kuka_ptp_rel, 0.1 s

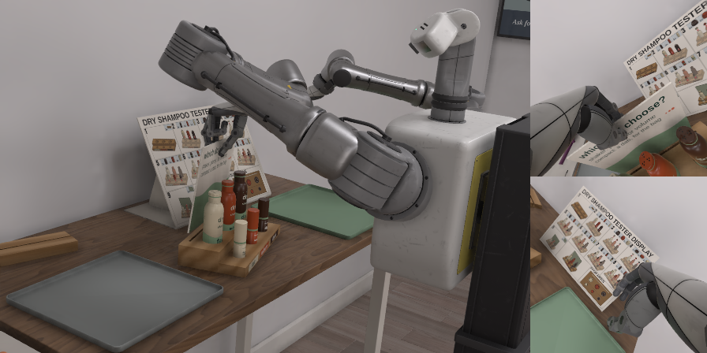R joints 46 84 -33 107 82 -65 21, 648 -454 1051, 0 1 -100, 97 26 0, 38, tips 14 23 134, 25 77 135, 7 78 135, -11 43 71. L joints 110 31 -91 116 67 -100 123, 603 -37 1081, 16 16 -97, -93 -30 -20, 0, tips 17 -41 134, 26 -56 136, 6 -57 135, -11 -47 61. Torso joints 679. Base. Camera -375 1241 1497, 53 -80 -28, -82 -57 7

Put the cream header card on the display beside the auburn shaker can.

R: PTP_REL {A1 -0.10, A2 -0.01, A3 -0.02, A4 0.03, A5 -0.06, A6 0.10, A7 0.01}
R: GRIP(38.3)
L: PTP_REL {A1 0.51, A2 -0.10, A3 -0.76, A4 0.37, A5 0.28, A6 0.57, A7 0.72}
SET_torso({t1 0.9})
